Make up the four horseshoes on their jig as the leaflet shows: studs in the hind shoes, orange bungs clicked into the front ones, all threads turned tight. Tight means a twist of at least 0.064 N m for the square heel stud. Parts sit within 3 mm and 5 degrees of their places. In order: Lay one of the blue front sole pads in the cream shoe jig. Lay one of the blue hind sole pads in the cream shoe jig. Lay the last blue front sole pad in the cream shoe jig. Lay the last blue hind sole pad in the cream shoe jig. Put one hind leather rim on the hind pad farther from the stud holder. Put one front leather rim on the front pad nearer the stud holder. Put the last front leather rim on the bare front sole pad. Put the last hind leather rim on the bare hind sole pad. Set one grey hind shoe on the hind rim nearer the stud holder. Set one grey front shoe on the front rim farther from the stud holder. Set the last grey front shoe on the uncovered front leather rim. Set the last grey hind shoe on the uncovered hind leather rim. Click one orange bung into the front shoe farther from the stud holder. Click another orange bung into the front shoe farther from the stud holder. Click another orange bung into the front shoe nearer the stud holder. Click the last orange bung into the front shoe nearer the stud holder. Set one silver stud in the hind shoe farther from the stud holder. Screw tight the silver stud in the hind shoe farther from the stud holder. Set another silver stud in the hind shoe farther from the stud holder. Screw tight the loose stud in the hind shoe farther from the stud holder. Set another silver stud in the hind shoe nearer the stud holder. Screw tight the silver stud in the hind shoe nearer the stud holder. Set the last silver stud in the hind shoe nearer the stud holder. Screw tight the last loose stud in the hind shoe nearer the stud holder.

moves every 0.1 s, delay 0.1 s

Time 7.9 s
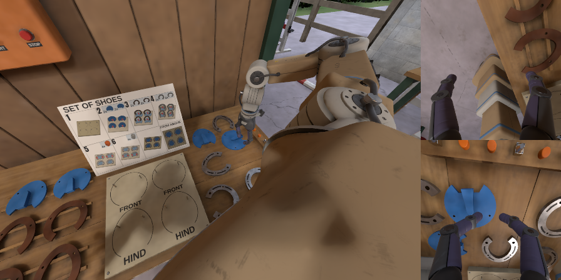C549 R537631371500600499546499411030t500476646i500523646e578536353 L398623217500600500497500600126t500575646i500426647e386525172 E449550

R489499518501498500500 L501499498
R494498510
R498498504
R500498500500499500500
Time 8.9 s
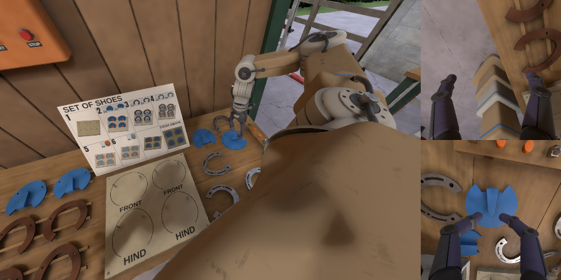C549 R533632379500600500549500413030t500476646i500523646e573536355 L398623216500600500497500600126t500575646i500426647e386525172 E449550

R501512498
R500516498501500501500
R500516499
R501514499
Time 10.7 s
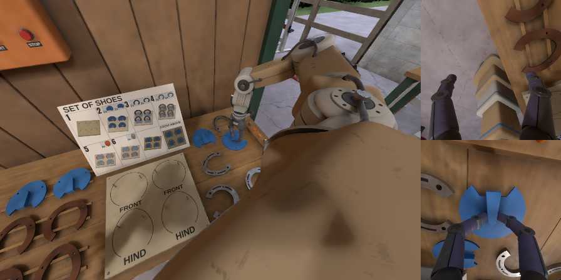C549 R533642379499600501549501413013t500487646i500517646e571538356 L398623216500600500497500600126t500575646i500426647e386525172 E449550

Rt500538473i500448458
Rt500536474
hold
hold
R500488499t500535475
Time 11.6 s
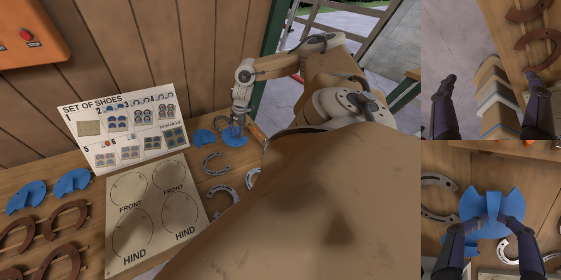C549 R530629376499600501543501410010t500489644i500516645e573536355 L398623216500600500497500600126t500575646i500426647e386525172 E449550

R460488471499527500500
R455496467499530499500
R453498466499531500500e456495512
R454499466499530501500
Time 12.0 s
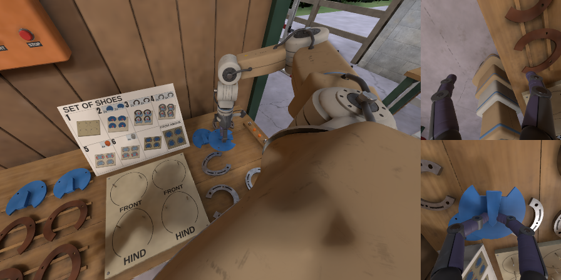C549 R511627363500600501502501400010t500489644i500516645e559534360 L398623216500600500497500600126t500575646i500426647e386525172 E449550

R453498466500531501500
R454498466500532500500
R455498467499531500500
R453498466499531501500e446503494
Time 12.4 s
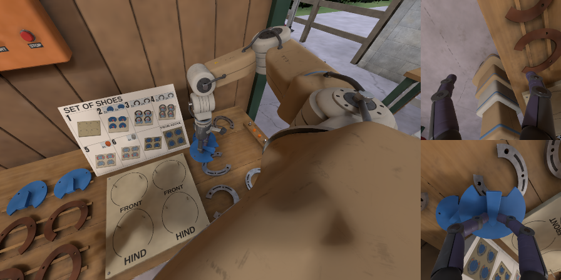C549 R491628349500600501457501410010t500489644i500516645e537536361 L398623216500600500497500600126t500575646i500426647e386526172 E449550

R453498467499531501500e446496489
R454498469500531501500e447494484
R455498470500530501500
R460499472500527501500
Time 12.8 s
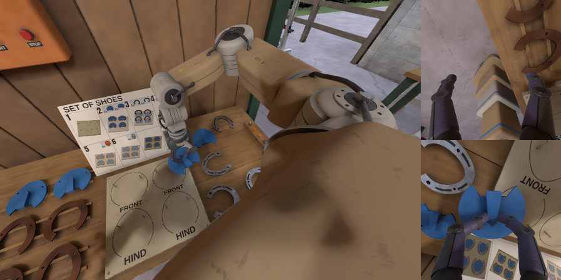C549 R470627335500600501421500439010t500489644i500516645e514534354 L398623216500600500497500600126t500575646i500426647e386525172 E449550

R468500477499522500500e465499480
R479502485499515501500e476498486
R488503492500508501500
R496502497500503501500
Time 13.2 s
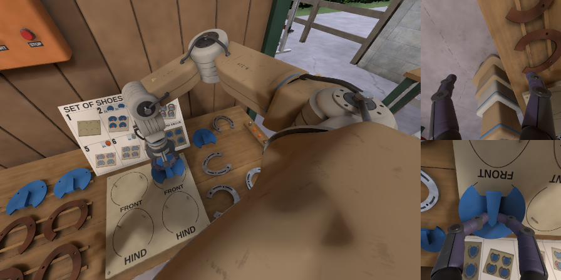C549 R459628328500600500409500460010t500489644i500516645e503534348 L398623216500600500497500600126t500575646i500426647e387525172 E449550

R500500499500501501500
hold
hold
hold
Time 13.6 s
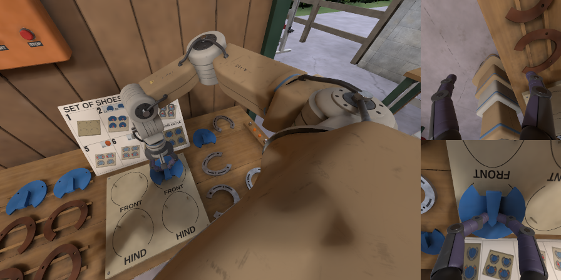C549 R459629328499600500408499460010t500489644i500516645e503535348 L398623216500600500497500600126t500575646i500426647e386525172 E449550

Rt500534476i500448457
hold
R502499501
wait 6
R503501501
R504504501500500501500
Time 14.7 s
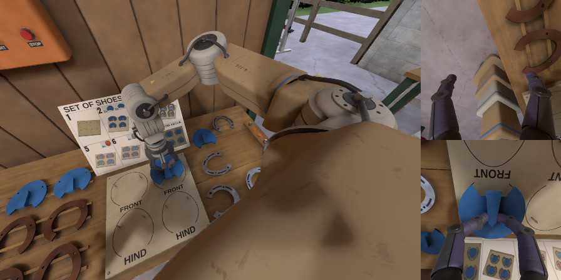C549 R459629328499600500408499460010t500489644i500516645e503535348 L398623216500600500497500600126t500575646i500426647e386525172 E449550

R503507500
R502509500
R501511500
R501512500
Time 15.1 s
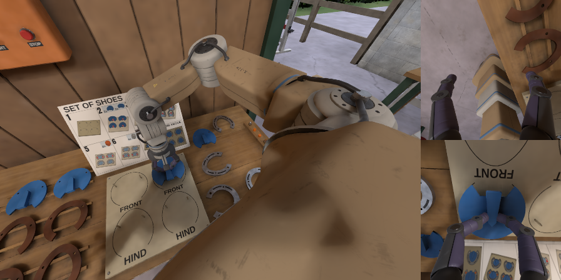C549 R460633328499600500408499460010t500489644i500516645e503538348 L398623216500600500497500600126t500575646i500426647e386525172 E449550

R502510500
R501507500
R501504499
hold
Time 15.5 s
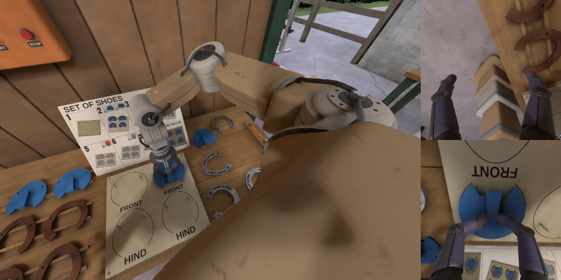C549 R460637328499600500408499460010t500489644i500516645e503541348 L398623216500600500497500600126t500575646i500426647e386525172 E449550

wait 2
Rt500527484i500457471
Rt500510496i500483493
Rt500499500i500501500
Rt500497500i500503500
Rt500496500i500504500
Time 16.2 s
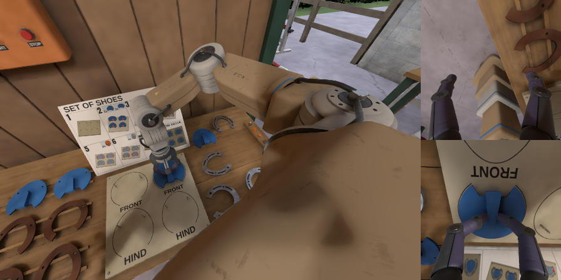C549 R460638328499600500408499460014t500487645i500518646e503541348 L398623216500600500497500600126t500575646i500426647e386525172 E449550

hold
hold
Rt500498500i500499500
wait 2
R501489500t500495500i500502500
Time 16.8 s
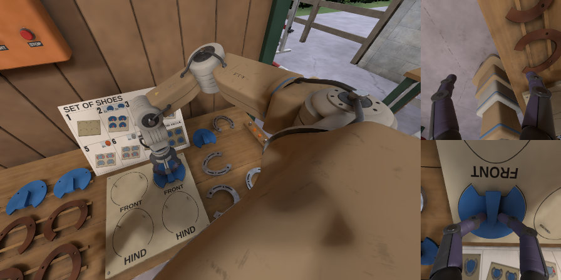C549 R460638328499600500408499460020t500483645i500520646e503541348 L398623216500600500497500600126t500575646i500426647e386525172 E449550

R503480501t500494501
R508475504i500503501
R515474510
R528483520e527487516
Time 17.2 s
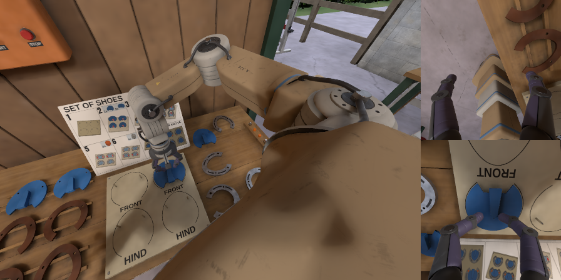C549 R463628330498600500408499460029t500477646i500523647e508535351 L398623216500600500497500600126t500575646i500426647e387525172 E449550

R540494528t500499500e538492520
R546499532e545496520
R545499532
R544499535500501499500
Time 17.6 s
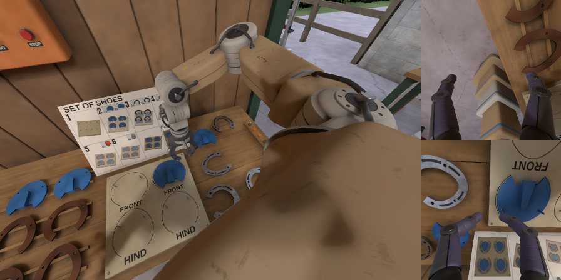C549 R481627344498600500408498460030t500477646i500523647e527533359 L398623216500600500497500600126t500575646i500426647e386525172 E449550

R539499538
R533499542
R525499546
R513498548
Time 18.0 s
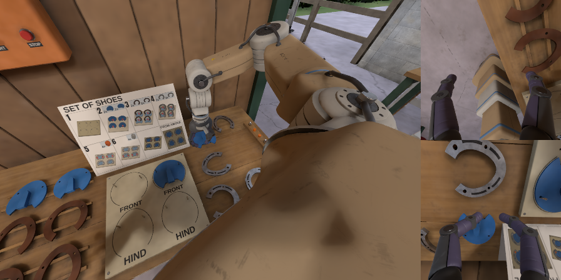C549 R495627363499600500408499461030t500477646i500523647e543533361 L398623216500600500497500600126t500575646i500426647e386525172 E449550

R502499547501500499500e489497499
R496501538
R494503529
R496507516
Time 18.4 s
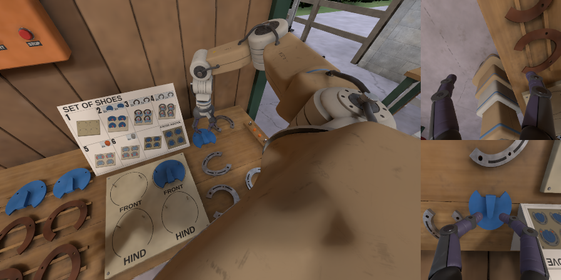C549 R494628380500600499408499461030t500477646i500523647e539532361 L398622216500600500497500600126t500575646i500426647e386525172 E449550

R498509507
R500505502
hold
hold
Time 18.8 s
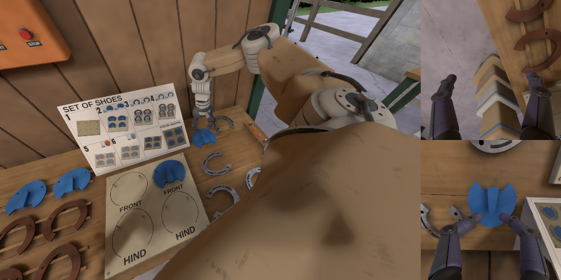C549 R494631382500600500408500461030t500477646i500523647e537534361 L398622216500600500497500600126t500575646i500426647e386525172 E449550

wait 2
R500499498
R500499497
hold
R500498498
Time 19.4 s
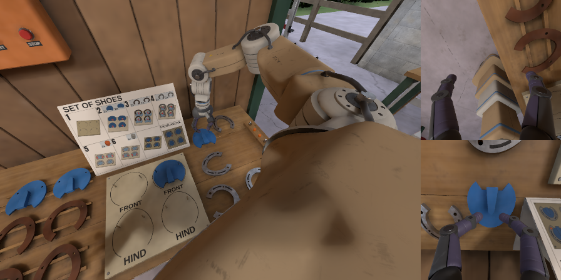C549 R493631382500600500408500461030t500477646i500523647e537534361 L398622216500600500497500600126t500575646i500426647e386525172 E449550

R500498499
hold
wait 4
R501503498
R501508498
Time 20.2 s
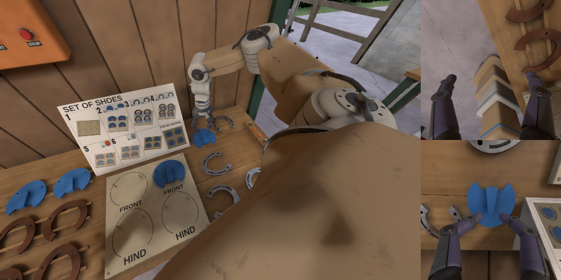C549 R493631382500600500408500461030t500477646i500523647e536535361 L398622216500600500497500600126t500575646i500426647e386525172 E449550

R501511498
R501514498500499500500
R501515499
R500513499
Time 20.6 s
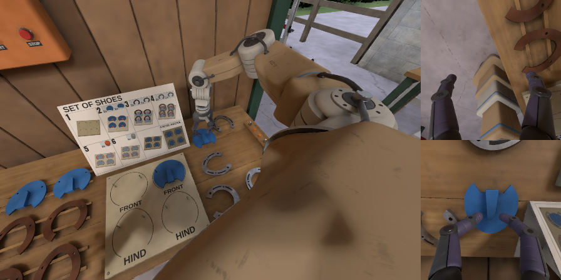C549 R494637381500600500408500460030t500477646i500523647e535537360 L398622216500600500497500600126t500575646i500426647e386525172 E449550

R500509499500500500500
R501506499
hold
hold
